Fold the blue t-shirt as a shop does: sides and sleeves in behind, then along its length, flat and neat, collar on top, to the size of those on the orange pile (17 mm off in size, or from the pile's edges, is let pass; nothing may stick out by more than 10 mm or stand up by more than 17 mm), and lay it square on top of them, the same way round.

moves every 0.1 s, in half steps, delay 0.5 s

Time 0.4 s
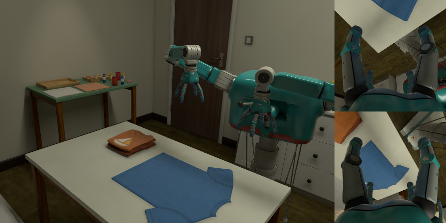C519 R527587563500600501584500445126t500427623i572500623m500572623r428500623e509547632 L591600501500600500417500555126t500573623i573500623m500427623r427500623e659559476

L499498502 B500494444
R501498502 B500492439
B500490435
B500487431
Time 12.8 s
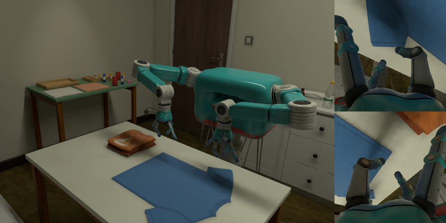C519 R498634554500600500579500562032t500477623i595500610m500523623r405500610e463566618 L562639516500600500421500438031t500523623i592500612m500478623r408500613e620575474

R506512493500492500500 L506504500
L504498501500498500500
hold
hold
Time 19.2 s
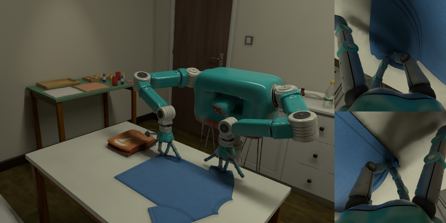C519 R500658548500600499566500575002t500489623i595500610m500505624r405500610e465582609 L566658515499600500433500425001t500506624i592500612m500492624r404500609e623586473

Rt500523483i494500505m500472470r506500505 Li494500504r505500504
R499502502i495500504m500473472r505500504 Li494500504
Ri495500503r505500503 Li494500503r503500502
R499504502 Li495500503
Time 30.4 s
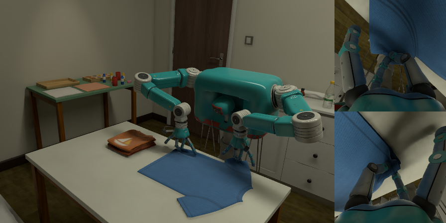C519 R520658561501600500559499580000t500492623i592500611m500505625r411500614e467582606 L587654532506600506434509425000t500506624i575500622m500493623r419500620e626586472

Ri494500503
R501502502i495500503r503500501
Rr503500501
Ri497500502r504500502
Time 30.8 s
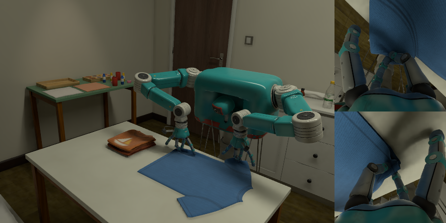C519 R520658561501600500559500580000t500492623i586500616m500505625r417500618e467582606 L587654532506600506434509425000t500506624i575500622m500493623r419500620e626586472

R501504502i496500502
hold
hold
hold
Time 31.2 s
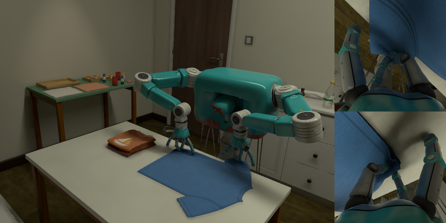C519 R520658561501600500559499580000t500492623i580500619m500505625r421500620e467582606 L587654532506600506434509425000t500506624i575500622m500493623r419500620e626586472

R501502502
hold
hold
R501504502
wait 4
R499500502 L498490499
R500496500502500499500 L497480497502500499500
R498492499 L495476495
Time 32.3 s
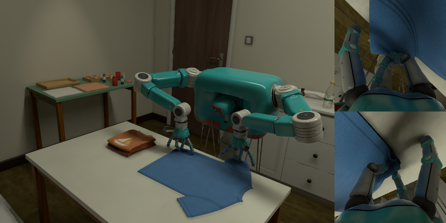C519 R520658561501600500559499580000t500492623i576500621m500505625r424500622e467582606 L587654532506600506434509425000t500506624i575500622m500493623r418500620e626586472

R498492499502500499500 L494478492502500499500
R498492499 L494478492
R499492498502500499500 L492478492502498499500
R499492498503502497500 L493478490
R499492498503502497500 L491476487502500499500
R497492497502500499500 L489476487502500499500
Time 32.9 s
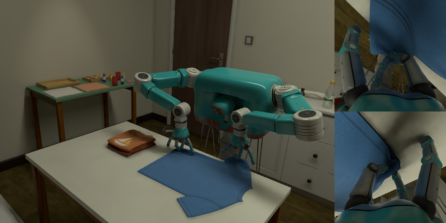C519 R520657561501600501559498580000t500492623i576500621m500506625r424500622e467582606 L586651532507599507434510426000t500506624i575500622m500493623r418500619e627584472

R497492495502500499500 L488478484503498497500
R497492495505500497500 L486478482
R497492495505500497500 L484478481502500499500
R497492495503500497500 L485480479502500499500
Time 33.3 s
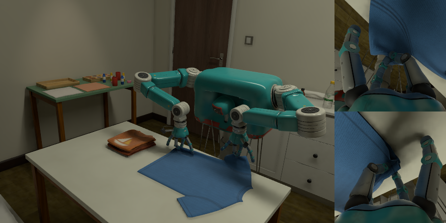C519 R520656560503600504560495580000t500492623i576500621m500506625r424500622e467581606 L585646529508599509435512425000t500506624i575500622m500493623r418500619e628580472

R495494495503500497500 L484482477503500497500t500473479
R495494495505502497500 L482484476503498497500
R496494493505502497500 L480486476502498499500
R496494493503500497500 L478488473502500499500
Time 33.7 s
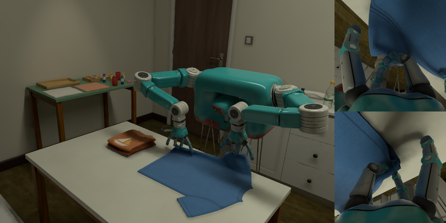C519 R519655559505600506560492580000t500492623i576500621m500506625r424500622e467581606 L582642526510599511436515425000t500506624i575500622m500493623r418500619e629577471

R494494492503500497500 L479490471503500497500
R493494494505500497500 L479492471503500497500
R496494493505500497500 L477494471502498499500
R496494493505500497500 L477498471502498499500
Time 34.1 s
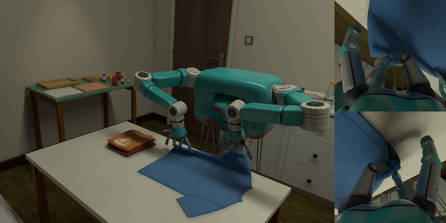C519 R518654558508599510560488579000t500492623i576500621m500506625r424500622e467581606 L578638521512598513436518425000t500506624i575500622m500493623r418500619e630575471

R493496494505502497500 L478502473503500497500
R493496494 L478504473503500497500
R494498492503500497500 L479506471502498499500
R496498493505500497500 L481508472502498499500
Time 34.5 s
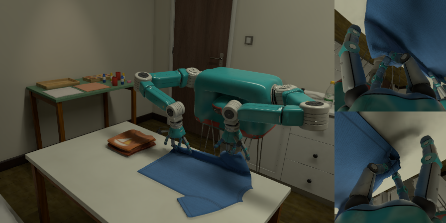C519 R517653556510599513560484578000t500492623i576500621m500506625r424500622e467581605 L573636514514598516437521425000t500506624i575500622m500493623r418500619e629575472

R495498495505500497500 L480510474502500499500
R495498495503500497500 L482512476502500499500
R495498495503502497500 L483516479503498497500
R495498495505502497500 L485516479
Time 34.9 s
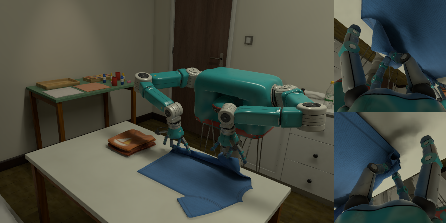C519 R515652555512598516560480577000t500492623i576500621m500506625r424500622e468581604 L568637508516597518438524425000t500506624i575500622m500493623r418500619e627576472

R497498495505500497500 L485516479502500499500
R497500497 L486518482502500499500
R497500497502500499500 L488518484502500499500
R497500497505500497500 L489518487502500499500
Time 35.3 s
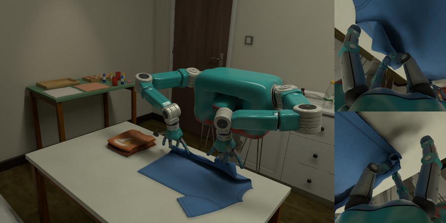C519 R514652553515597519559475577000t500492623i576500621m500506625r424500622e468582603 L563640502517596521439527426000t500506624i575500622m500493623r418500619e624579472

R499500498 L491518489502498499500
R499502498502500499500 L493518490
R499502498502502499500 L492518492501500498500
R498502499502502499500 L494518492501500498500
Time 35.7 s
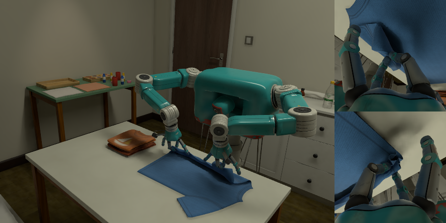C519 R513653552517596522559472576000t500492623i576500621m500506625r424500622e469583602 L559644497519595523440530426000t500506624i575500622m500493623r418500619e621582473

R498502499502500499500 L496518493502500499500
R500502500502500499500 L495518495
R500504500 L497516495
R500502500501500498500 L499508498
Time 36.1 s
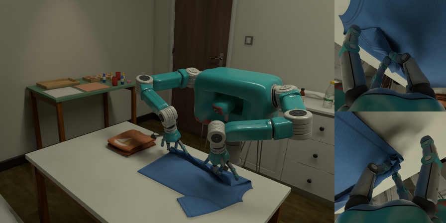C519 R513653551519595525558469575000t500492623i576500621m500506625r424500622e470584601 L557649494520595525441532426000t500506624i575500622m500493623r418500619e618585474

hold
hold
hold
R502498501497500503500t500513492 L500498500498498501500t500474479i501500500m500535468r497500498
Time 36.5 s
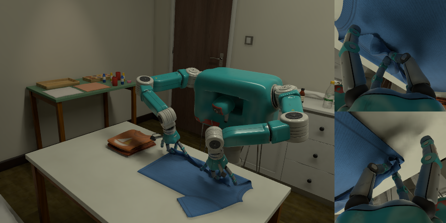C519 R512654551521594526559466574000t500492623i576500621m500506625r424500622e470585600 L556653492521594527441534427000t500506624i575500622m500493623r418500619e616588475

R500498500494500507500t500507495i505500498m500484489r495500497 L498498499495498503500t500482486i506500497m500527478r496500498
R498498499492500506500t500498498i512500494m500499495r488500493 L498498499493500504500t500498495i514500492m500507493r490500493
R499498498492500506500t500491501i517500490m500510498r481500487 L499498498492500506500t500510499i515500490m500491499r492500494
R497498497492500506500t500490502i514500490m500512499r484500489 L497500495492500506500t500512500i512500493m500488500r489500491
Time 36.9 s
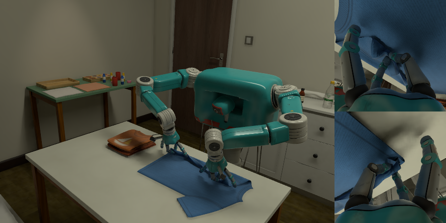C519 R512655550521594527558466574000t500493623i576500621m500506625r424500622e470586600 L555655492521594527441534426000t500506624i575500622m500493623r418500619e615589475

R495496495494500507500t500490502i509500492m500513501r489500492 L497500495493500504500t500513502i509500494m500486502
R495498495495500505500t500496501i505500495m500507501r496500497 L495498495492500506500t500506501i506500496m500492502
R496498493493498504500t500499500r498500498 L496498493494500507500i504500497m500498501r497500497
R494498492492500506500m500499500 L496500493494500507500t500499500r497500497
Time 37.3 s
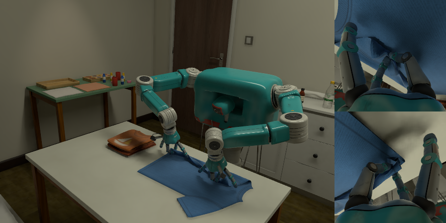C519 R512655550518596523560471575002t500491622i584500618m500507623r418500618e470585601 L555655492518596523441529425000t500507622i583500618m500493622r412500616e616588475

R493498490492500506500m500499500r499500499 L492500492493500504500r497500497
R491498489 L491498489495500503500t500499500r498500498
R489498487e504494493 L491498487
R490498485 L491498487
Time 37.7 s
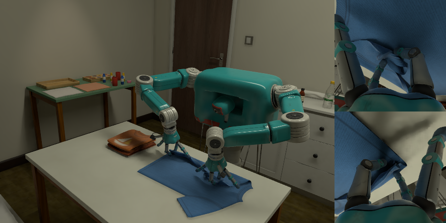C519 R510655549514597518561477576023t500481624i592500612m500518623r405500609e469584601 L553655490514597518440523423025t500519623i594500610m500481623r406500611e617587475

R488496484 L489498487r498500498
R485496486 L487496486r498500498
R488498484 L489496487
R488498484 L490496485r498500498
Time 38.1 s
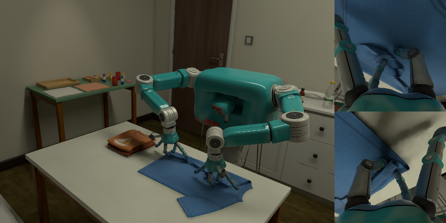C519 R509655546511598514561483577022t500482624i592500612m500518623r404500608e469584601 L552656488511598514439518423023t500518623i595500610m500482623r407500611e617587475

R488496484499500502500 L490498485r498500498
R487496486 L489498487
R488496484 L487496486
R486492482 L486492484
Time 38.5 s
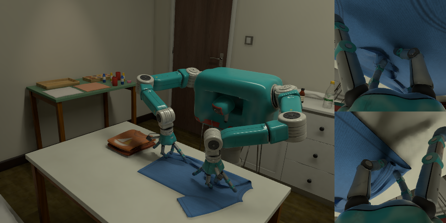C519 R506655543511598514561482577022t500482624i592500612m500518623r404500608e470583600 L549656484511598514439518423022t500518623i595500610m500482623r408500612e614587475

R485488479497500503500 L486486482498500501500r496500497
R483480479495500505500 L486478482495500505500
R483472481492500506500 L486472482492500506500
R484466481492500506500 L486466482490500506500r497500497
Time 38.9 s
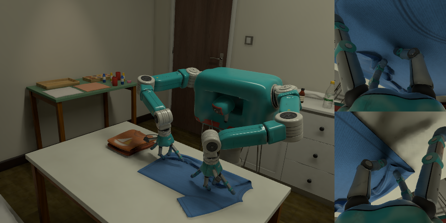C519 R502655538510599514561483577022t500482624i592500612m500517623r404500608e472584598 L546656481511598514439518423022t500518623i595500610m500482623r410500614e612588476

R486462482490500507500 L488462484490500507500r497500497
R488460484490500507500 L489460487492500508500r497500497
R489460487492500508500 L491460487492500508500r498500498
R493466490492500506500e499472504 L493464490490500506500
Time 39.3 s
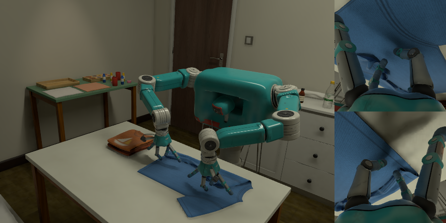C519 R499653534508599511562486578022t500482624i592500612m500517623r404500608e473583596 L543653476509599512439515422022t500518623i595500610m500482623r408500612e609587477

R494472492492500506500e499476502 L496472493492500506500
R497484497 L499482498r498500498
Lr496500496
R502498501 L499498502
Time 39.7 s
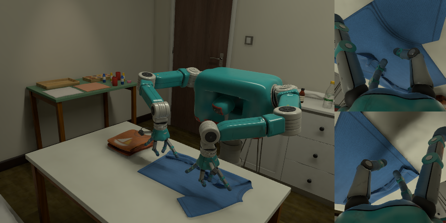C519 R496645530503600504562495578022t500482624i592500612m500517623r404500608e473579596 L540645472504600505438506422022t500518623i595500610m500482623r407500612e609582477

hold
hold
hold
R512498501500502500500t500492500m500508500 L508498508500504500500t500508500m500492500
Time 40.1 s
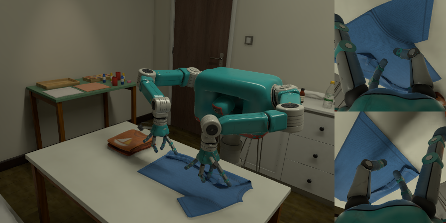C519 R494641528499600500562500578022t500482624i592500612m500517623r404500608e472574597 L539641471500600500438500421022t500518623i595500610m500482623r409500613e611579476

R524498503500506500500m500509500 L515498514500508500500t500509500m500491500
R532498503500510500500 L520498518500510500500
R537498502500512500500 L523498521500512500500e519492493
R541500501498512499500 L525498523500514500500e525490492
R545500502498512499500 L526500526500516500500
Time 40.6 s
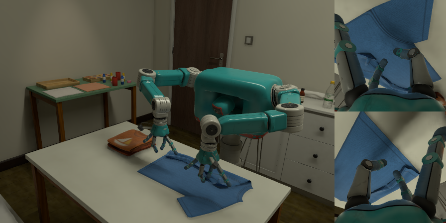C519 R494641528500600500562500578022t500482624i592500612m500517623r404500608e473574597 L538641471500600500438501421022t500518623i595500610m500482623r408500612e610579476

R548502505500514500500 L527502528500518500500
R549504503501514498500 L527502528500518500500
R549504503501514498500 L527502528499518502500
R548504505500514500500 L527506528500518500500
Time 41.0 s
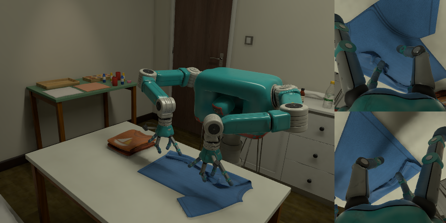C519 R500641528500600500566500575037t500474624i592500612m500525623r404500608e474574595 L542641474500600501433501425039t500526623i595500610m500474623r408500612e614578475

R548508507500514500500 L526508526500516500500
R544510506500512500500 L524510525500514500500
R540512505500512500500 L521512522500514500500
R536512504498510499500 L519512520500512500500
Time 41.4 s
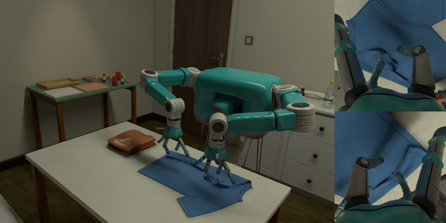C519 R511642528500600500574500567039t500474624i592500612m500526623r404500608e476575592 L548642480500600500423500436040t500527623i595500610m500473623r408500612e620577473

R530512504498508499500e511500489 L516512517500510500500
R524508505500508500500e508498492 L513510514500508500500
R513502504 L508504508500506500500
R505500504
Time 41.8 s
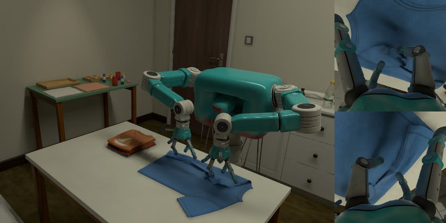C519 R521644529500600500581500559039t500474624i592500612m500526623r404500608e479576588 L554644486500600500416500446040t500527623i595500610m500473623r408500612e624578472

hold
hold
R502502501 L502502501500504500500
R504508501500498500500 L499508502500508500500
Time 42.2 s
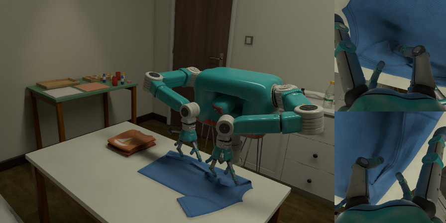C519 R527647530500600500585500553039t500474624i592500612m500526623r404500608e482577585 L557647489500600500412500452040t500527623i595500610m500473623r408500612e626579472

R505512504 L498510501500510500500
R505514504500498500500 L498512501500512500500
R507514504500498500500 L499514504500514500500
R508516502500498500500 L499516504500516500500
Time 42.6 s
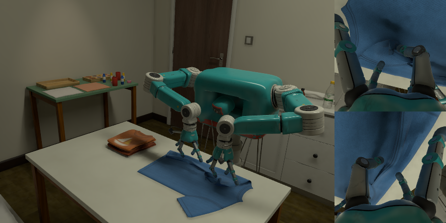C519 R528647530500600500585500552039t500474624i592500612m500526623r404500608e482577585 L557648490500600500411500454040t500527623i595500610m500473623r408500612e626579472

R508516502500498500500 L499514502500516500500
R505514504500498500500 L499512502500514500500
R503512503500498500500 L499510502500512500500
R504510501 L499508502500510500500
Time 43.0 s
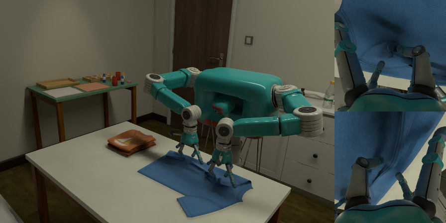C519 R529651531500600500584500554039t500474624i592500612m500526623r404500608e482579585 L557651490500600500407500462040t500527623i595500610m500473623r408500612e626581472

R504504501 L499504502
hold
hold
hold
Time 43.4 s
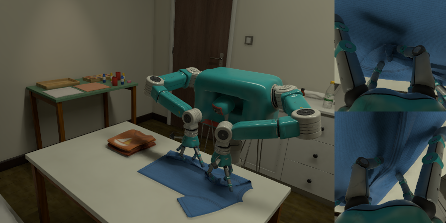C519 R530655531500600500584500555039t500474624i592500612m500526623r404500608e483581584 L556654490500600500404500473040t500527623i595500610m500473623r408500612e625583472

R498496499 Lt500495500m500506500
R493496496
R491496493 Lt500495500
R491498493 Lt500495500m500506500
R489498495 Lt500495500m500506500
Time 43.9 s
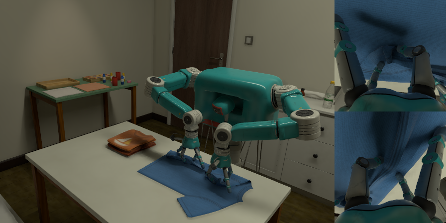C519 R531656531500600500583500555039t500474624i592500612m500526623r404500608e484582584 L556655490500600500403500476040t500527623i595500610m500473623r408500612e624584472

R488498492 Lt500495500m500506500
R486498492 Lt500495500m500506500
R486498492498498501500 Lt500495500m500506500
R486496490 Lt500495500m500506499
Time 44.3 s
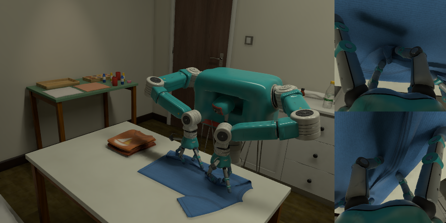C519 R529656530500600500583500555039t500474624i592500612m500526623r404500608e483582584 L556655490500600500403500476030t500522623i595500610m500479623r408500612e624584472

R486496490500500500500 Lt500495500m500506499
R486498490 Lt500495500m500506500
R484498491 Lt500495500m500505500
R484498491 Lt500495500m500505500
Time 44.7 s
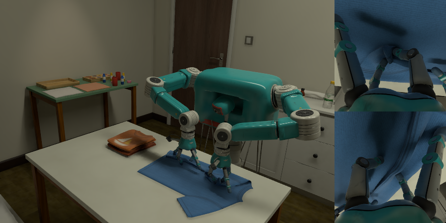C519 R526656528500600500583500555039t500474624i592500612m500526623r404500608e483583584 L556655490500600500403500476017t500516623i595500610m500485624r408500612e624584472

R484496489 Lt500495500m500507501
R488496490 Lt500495500m500507502
R490498493 Lt500493499m500509500
R490498493 Lt500492499
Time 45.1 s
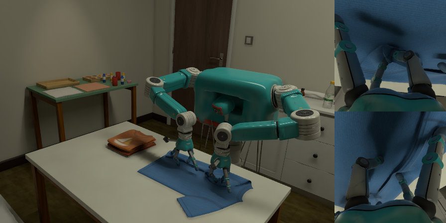C519 R523656525500600500583500556039t500474624i592500612m500526623r404500608e483583584 L556655490500600500403500476005t500510623i595500610m500491624r408500612e624584472

R490496493 Lt500493496m500512495
R491496495 Lt500487492i499500501m500522489r498500498
R493498496 Lt500482488i496500503m500531482r501500501
R497498497499500502500 Lt500480488i494500505m500531481r503500503
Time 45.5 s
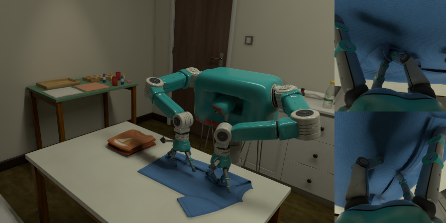C519 R519656523500600500583500556039t500474624i592500612m500526623r404500608e483584584 L556655490500600500403500476000t500507625i595500610m500493628r408500612e624584472

R500496500 Li494500505r504500503
Li495500504r504500503
Li495500504r504500503
hold
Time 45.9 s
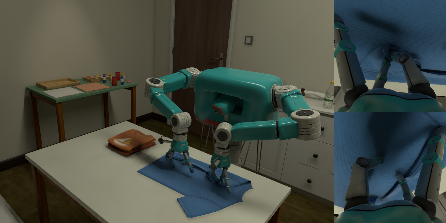C519 R517656522500600500583500556039t500474624i592500612m500526623r404500608e483584584 L556655490500600500403500476000t500507626i595500610m500494628r408500613e624584472

R496496499 L500494500501496498500
R493492496500498500500 L501490498501492498500
R491490495 L499490498501488498500
R489488495500498500500 L497490495502486499500
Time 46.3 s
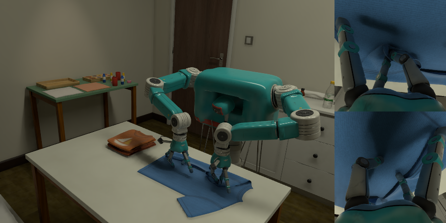C519 R517656521500600500583500556039t500474624i592500612m500526623r404500608e483584584 L556655490500600500403500476000t500507626i588500615m500495628r412500616e624584472

R487488496500496500500 L497490495503486497500
R485488496 L496488493501484496500
R485486496500496500500 L494488492501482496500
R484484498500494500500 L494490490503480497500
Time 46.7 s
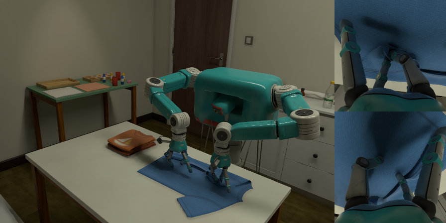C519 R515655521500600500583500556039t500474624i592500612m500526623r404500608e483584584 L556655490501600500404501472000t500507626i586500617m500495628r415500617e624583472

R484484498500494500500e498488501 L495492488503480497500
R482484497500492500500 L495494488502480494500
R482484499500492500500 L494496486502480494500
R481482501500492500500 L494496486503480497500
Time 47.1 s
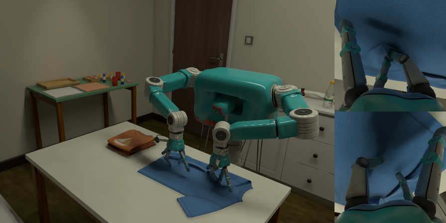C519 R512653520500600500581500558039t500474624i592500612m500526623r404500608e483583585 L555653488503600502408504461000t500507626i586500617m500495628r415500618e623583473

R481482501499492502500 L494498486503480497500
R481482501499494502500 L495500488501480496500
R483482501500494500500 L494502490501480496500
R483482501500494500500 L495502488503480497500
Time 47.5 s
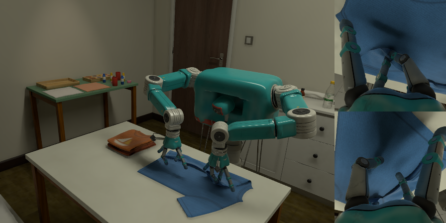C519 R508650519500600500578500563039t500474624i592500612m500526623r404500608e482581585 L553652485507600505415508447000t500507626i586500617m500495628r415500618e621583473

R485484502500494500500 L496504491503482497500
R486484504500494500500 L496504493501484496500
R486484504500494500500 L498504493501486496500
R488486505500494500500 L499504496501486496500
